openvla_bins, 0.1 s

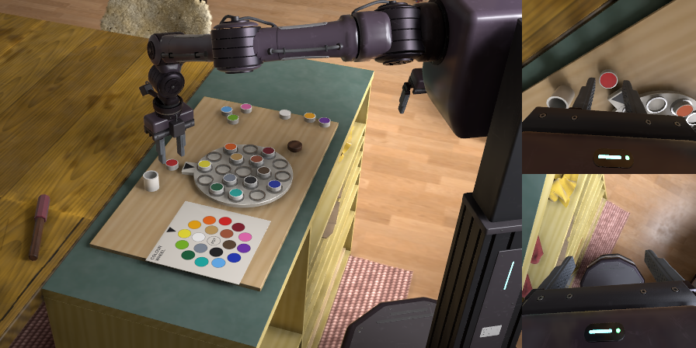R 423 -177 1914, -8 60 79, 98 -10 17, 110. L -217 -48 1789, -2 79 61, 80 -36 49, 42. Base. Camera 1100, 2 -80 -61

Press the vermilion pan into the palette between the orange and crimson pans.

128 128 128 128 128 128 255 128 131 130 128 128 128 97 128 128 128
